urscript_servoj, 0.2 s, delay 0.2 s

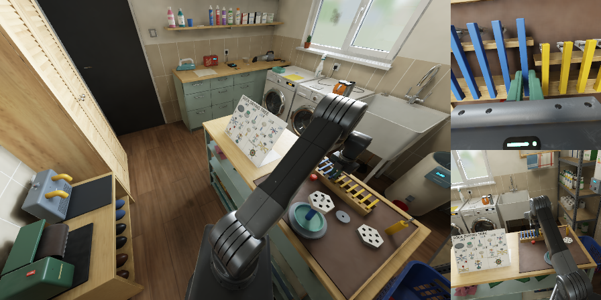R joints 42 62 56 0 63 12, 501 -486 58, 0 0 -100, -81 -59 0, 9. Torso joints 525. Base. Camera -86 9 712, 73 10 -68, 13 -99 0
servoj([0.7334, 1.0761, 0.9731, -0.0018, 1.0920, 0.2130])
rq_move(234)
set_torso([0.525])
set_base([0.000, 0.000, 0.0000])

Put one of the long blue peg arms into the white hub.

servoj([0.7340, 1.0002, 0.9319, -0.0015, 1.2103, 0.2337])
rq_move(255)
set_base([0.000, 0.000, 0.0004])
